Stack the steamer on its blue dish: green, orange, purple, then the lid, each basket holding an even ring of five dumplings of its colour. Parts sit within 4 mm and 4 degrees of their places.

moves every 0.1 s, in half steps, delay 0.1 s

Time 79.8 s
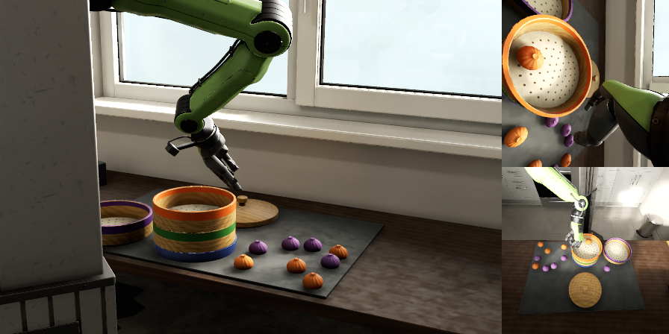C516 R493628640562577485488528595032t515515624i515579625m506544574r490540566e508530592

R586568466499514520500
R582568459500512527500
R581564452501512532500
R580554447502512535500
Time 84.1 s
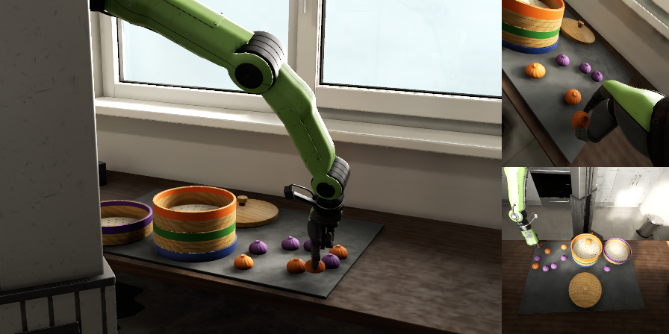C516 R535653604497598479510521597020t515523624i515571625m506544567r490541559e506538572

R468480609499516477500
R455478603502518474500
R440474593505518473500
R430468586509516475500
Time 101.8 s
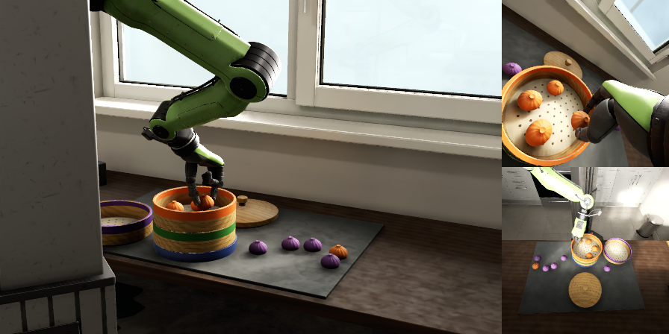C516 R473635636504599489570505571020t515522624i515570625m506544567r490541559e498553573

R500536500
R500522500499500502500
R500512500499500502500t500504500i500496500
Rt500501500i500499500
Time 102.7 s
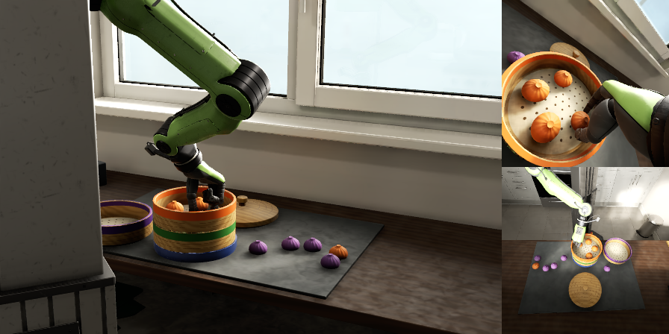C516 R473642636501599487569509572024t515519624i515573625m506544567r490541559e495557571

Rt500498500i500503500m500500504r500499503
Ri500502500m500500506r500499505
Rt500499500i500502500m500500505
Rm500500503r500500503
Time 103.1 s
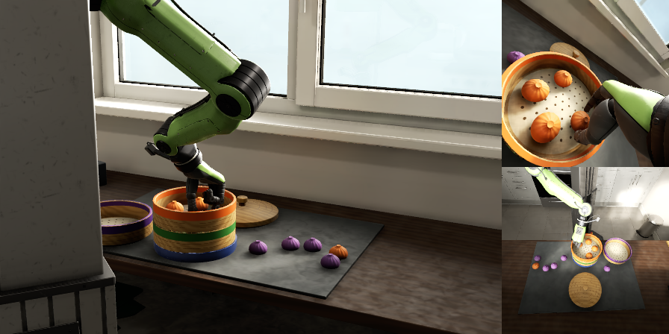C516 R473642636501599487569509572028t515517624i515576625m506544571r490540563e495557571

Rm500500502r500500502
hold
hold
R500482500501500498500
R504462500505500496500t500498500i500502500
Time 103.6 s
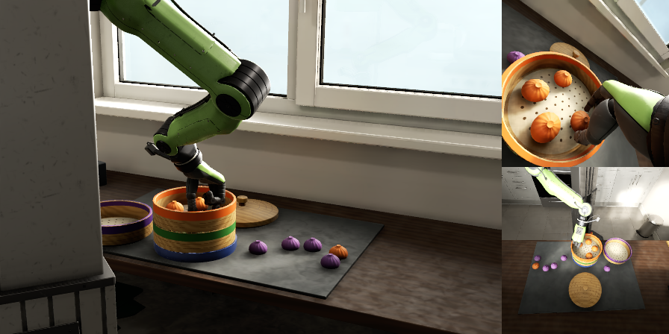C516 R473642636502599487569508572029t515517624i515577625m506544574r490540566e495556572

R522440505507500490500
R545432510508500484500t500498500
R569444511508502480500
R588466508507504479500
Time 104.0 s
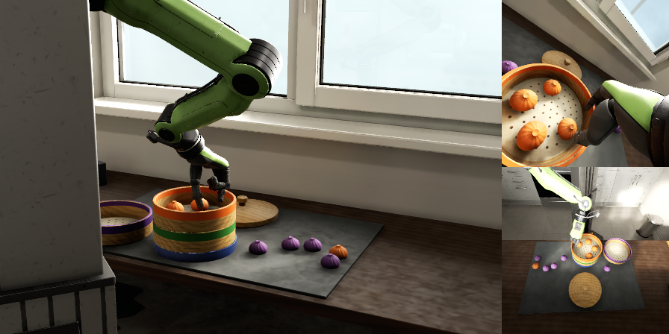C516 R480630638510599492570499572032t515515624i515579625m506544574r490540566e505541582

R599494500503508481500
R603514493501510485500
R605528489500510491500
R604534491502510496500
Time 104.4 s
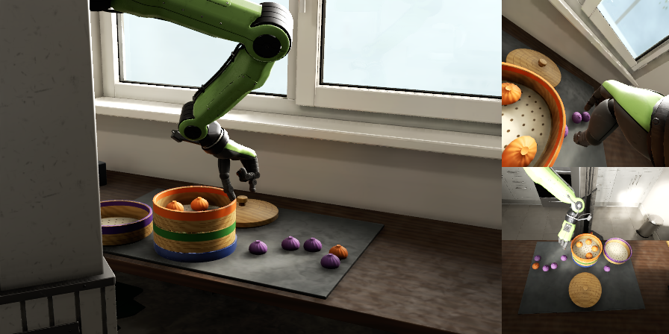C516 R501630638521598494573489568032t515515624i515579625m506544574r490540566e508530588

R603540493503510499500
R602542495504512502500
R600542494504510505500
R601542492506510505500
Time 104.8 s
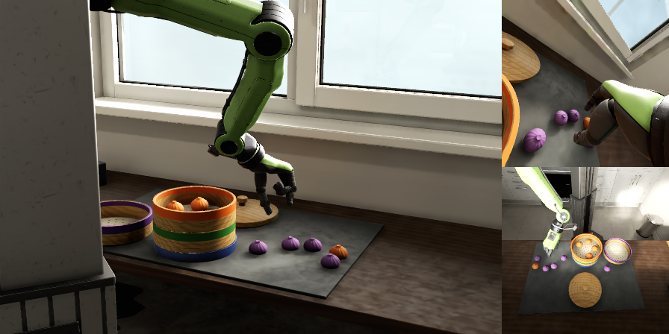C516 R520637636521598493577488563032t515515624i515579625m506544574r490540566e508532586

R602540490506510505500
R598538490506510505500
R587534489506508505500
R574530489507508504500
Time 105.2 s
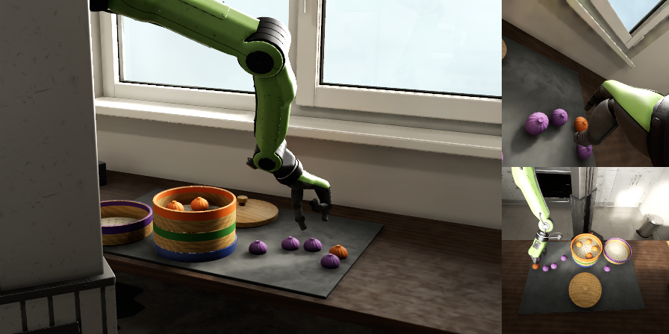C516 R542647634515599496582489556032t515515624i515579625m506544574r490540566e504543581

R552526491507506504500
R532524494504504505500
R516518499503500504500
R506510501504500502500
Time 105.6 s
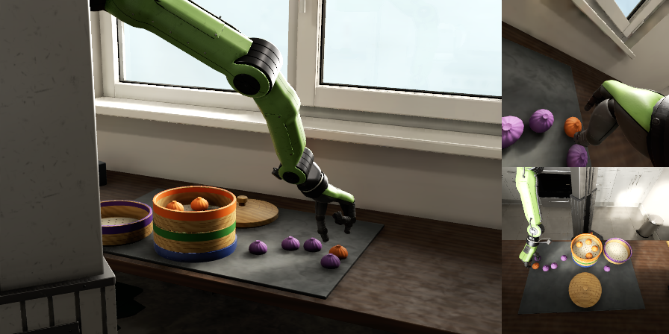C516 R552653632512599500585490552032t515515624i515579625m506544574r490540566e500550581

R502504501502500501500
hold
hold
hold
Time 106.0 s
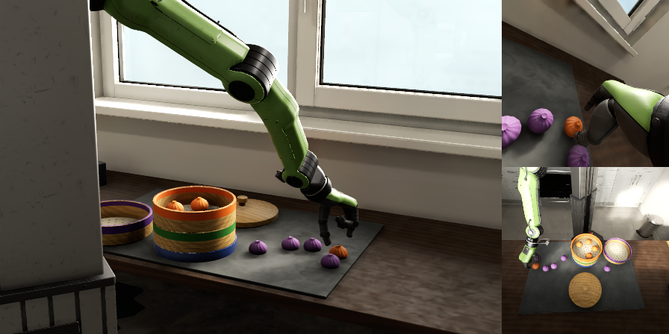C516 R552654632511599501585491553032t515515624i515579625m506544574r490540566e499551581

hold
hold
R501498503
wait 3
R501508498
R501518498
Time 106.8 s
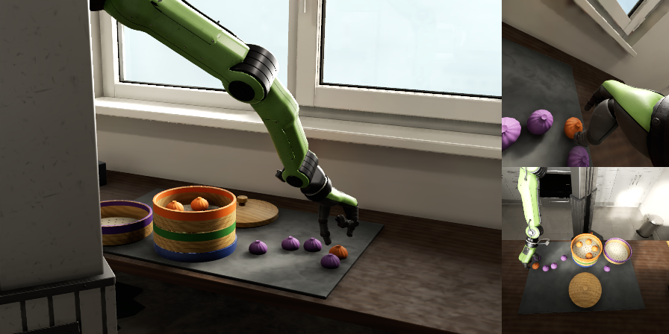C516 R552654632511599501585490553032t515515624i515579625m506544574r490540566e499551581

R500526500
R499530502500500500500
R497528501
R500520500t500505500i500496500
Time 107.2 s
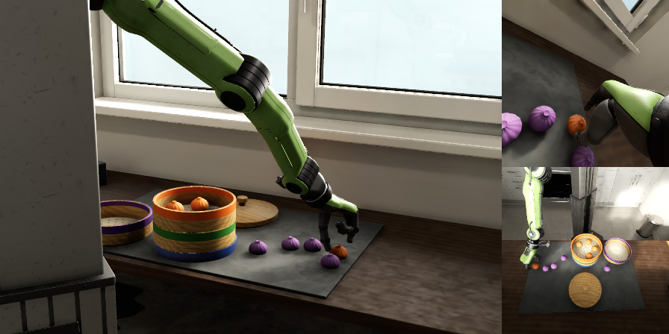C516 R553659632510599500585491552032t515515624i515579625m506544574r490540566e494559584

R500510500500500500500t500512500i500488500
R500506500t500505500i500496500m500500499r500500499
Ri500498500m500500501r500500501
Rt500502499i500497499m500500501r499500500
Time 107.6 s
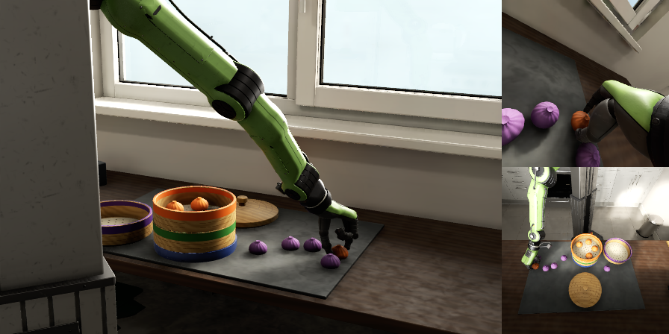C516 R552662632510599500585491552023t515521625i515573625m506544573r490540565e492561586

Rt501506499i501493499m500500498r500500498
Rr500500497
R500496500m500500497r500500497
R499480502497498496500m500500497r500500497
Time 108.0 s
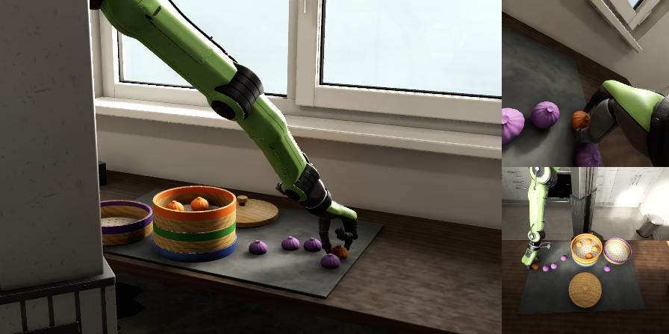C516 R552662632510599500585491552021t515522624i516571625m506544572r490540564e492561586

R496460507494494495500t500506499m500500497r500500497
R474446520491486491500m500500497
R444442529486480488500m500500497r500501498
R416444535481472488500
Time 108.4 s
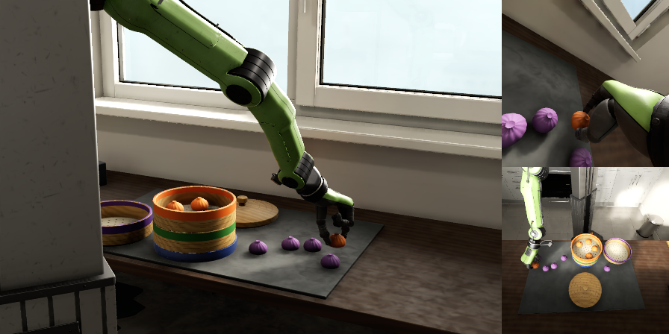C516 R550653635515599496581490558020t515522624i516571625m506544568r490540560e498553582

R401450534481468488500
R393452532481468488500
R392452529481468488500
R391450527484468487500
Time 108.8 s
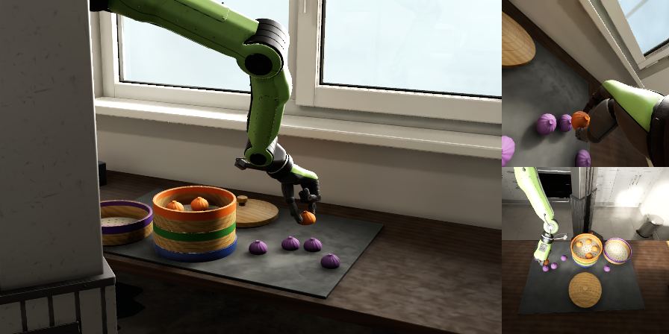C516 R530642642526596488565491575020t515523624i516571625m506544567r490541559e505539584

R394450526486468488500
R393448523485466490500
R392450520487464491500
R395458515487464495500
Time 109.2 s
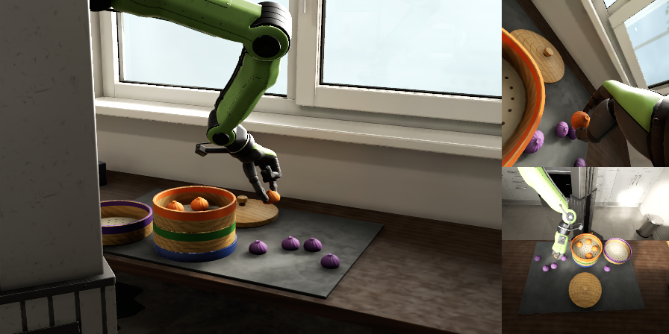C516 R506630647539591486542496591020t515523624i516571625m506544567r490541559e508531592

R397466512487464500500
R407480505488462505500
R418492502488462510500
R437504503488462510500
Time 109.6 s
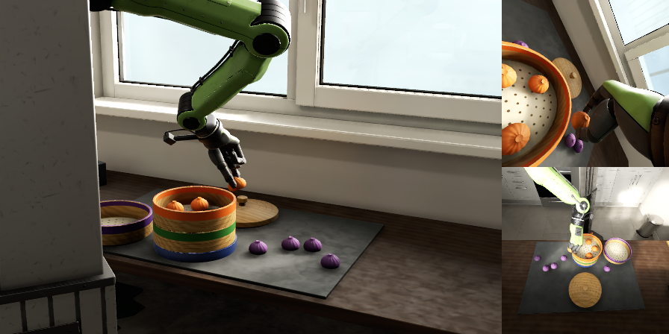C516 R489625649541590489519503598019t515523624i516570625m506544567r490541559e507531594

R453510505491462509500
R469518507491460509500
R484526510491460509500
R494534508494462512500
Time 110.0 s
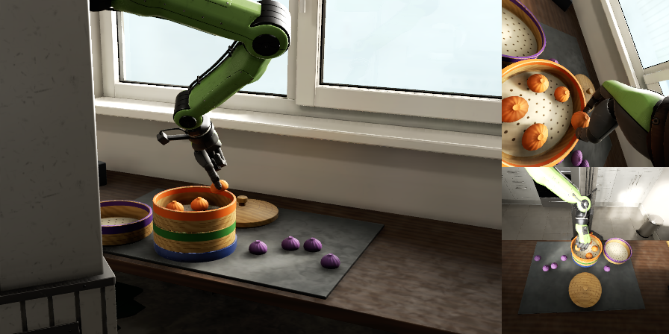C516 R480628650539592494491511599019t515523624i516570625m506544567r490541559e507531593

R499538506495464518500
R502538505498470521500
R505538503500476525500
R505534498502482526500
